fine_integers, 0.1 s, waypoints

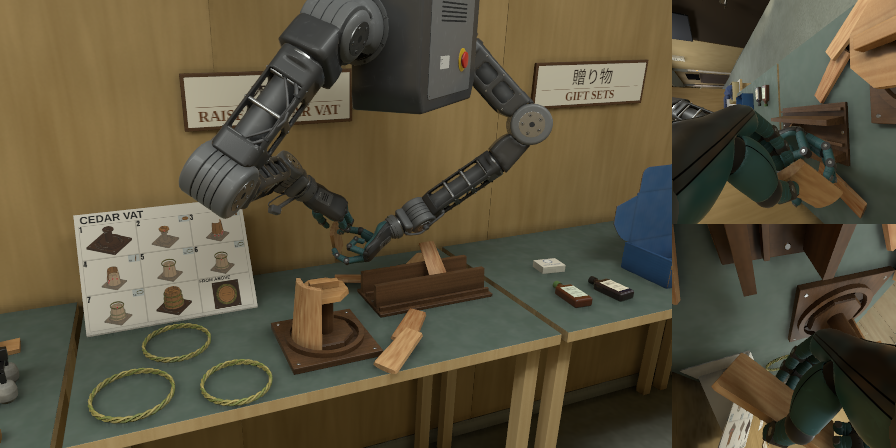R 209 -54 166, 94 32 7, -18 67 -72, 47, tips 14 10 124, 24 73 125, 6 71 125, -10 43 56. L 195 -3 233, 27 -64 -72, 96 25 14, 21, tips 15 -29 124, 23 -65 126, 7 -65 125, -10 -40 66. Base. Camera -464 1096 692, 48 -81 -33, -86 -51 -1
20875,-5378,16628,-8140,12742,-3843,4732,1406,969,12412,2361,7279,12544,628,7124,12546,-1013,4271,5569,19530,-320,23312,15408,18765,-4543,2102,1487,-2881,12449,2331,-6515,12555,656,-6451,12547,-1001,-4011,6627,0,0,0

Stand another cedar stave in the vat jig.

20874,-5381,16634,-8143,12742,-3837,3260,1474,2360,12315,2349,6697,12449,560,6447,12416,-1008,4179,5615,19760,-711,22898,15426,18788,-4546,1397,1536,-3429,12342,2329,-6144,12493,655,-6085,12486,-1001,-4011,6528,22,-33,1
